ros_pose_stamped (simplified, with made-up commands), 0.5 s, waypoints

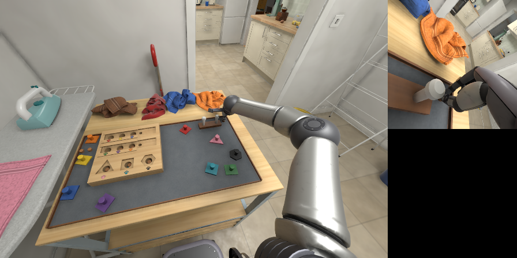R 650 -302 883, 4 -1 -100, 90 -42 4, 0, tips 13 31 104, 14 44 105, 6 37 57, -8 35 51. Base. Head -12 47. Camera 129 -19 1402, 67 -15 -73, -21 -98 0
pose: {position: {x: 0.6496, y: -0.3015, z: 0.8826}, orientation: {x: 0.844, y: 0.536, z: 0.012, w: 0.016}}
gripper: {position: 0.0000}
thumb: {thumb_x: 0.0129, thumb_y: 0.0315, thumb_z: 0.1036}
index: {index_x: 0.0145, index_y: 0.0436, index_z: 0.1050}
middle: {middle_x: 0.0056, middle_y: 0.0368, middle_z: 0.0574}
ring: {ring_x: -0.0082, ring_y: 0.0349, ring_z: 0.0508}
base: {forward: 0.0000, left: 0.0000, turn_left: 0.000}
head: {pan: -0.216, tilt: 0.816}

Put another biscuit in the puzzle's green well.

pose: {position: {x: 0.6459, y: -0.3003, z: 0.8806}, orientation: {x: 0.844, y: 0.537, z: 0.010, w: 0.015}}
thumb: {thumb_x: 0.0128, thumb_y: 0.0323, thumb_z: 0.1033}
index: {index_x: 0.0143, index_y: 0.0421, index_z: 0.1048}
middle: {middle_x: 0.0055, middle_y: 0.0368, middle_z: 0.0573}
ring: {ring_x: -0.0082, ring_y: 0.0349, ring_z: 0.0507}
base: {forward: -0.0001, left: 0.0002, turn_left: 0.000}
